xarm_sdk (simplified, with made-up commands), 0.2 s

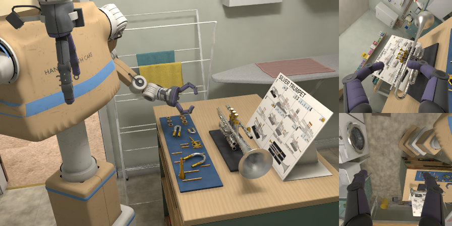R 296 -258 568, 0 0 -100, -57 82 0, 126, tips 0 -74 146, 0 74 147. L 266 471 209, 99 -14 2, -6 -58 -81, 47, tips 0 32 130, 0 -31 130. Base. Camera 728 -716 784, -40 80 -44, 91 42 -6
right.set_servo_cartesian([296.3, -258.5, 568.4, 179.8, 0.1, -145.4])
right.set_gripper_position(850)
right.move_thumb(0.0, -74.4, 146.1)
right.move_index(0.0, 73.6, 146.7)
left.set_servo_cartesian([266.4, 471.5, 209.0, -88.4, -35.7, -98.9])
left.set_gripper_position(315)
left.move_thumb(0.0, 32.1, 130.0)
left.move_index(0.0, -31.3, 130.5)
base.move(0.0, 0.0, 0.0)

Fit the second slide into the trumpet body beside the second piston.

right.set_servo_cartesian([296.2, -258.1, 568.5, 179.8, 0.1, -145.4])
left.set_servo_cartesian([263.4, 473.8, 199.0, -89.2, -43.3, -111.9])
left.set_gripper_position(318)
left.move_thumb(0.0, 32.0, 130.2)
left.move_index(0.0, -31.9, 131.1)
